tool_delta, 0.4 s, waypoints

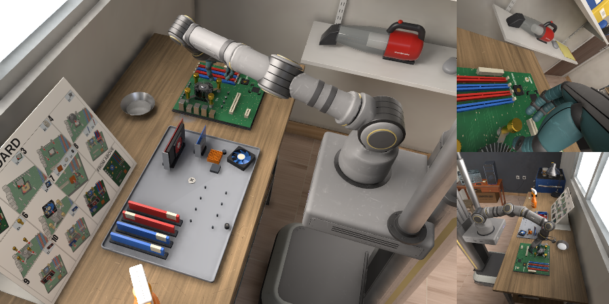R 0 845 1031, 0 100 0, 96 0 29, 33, tips 13 17 104, 18 62 105, 3 62 105. Base. Camera 926, 2 76 65, 100 -3 0

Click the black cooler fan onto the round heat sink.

R335491499501500456533t500483500i499516500m500516500 B500500500
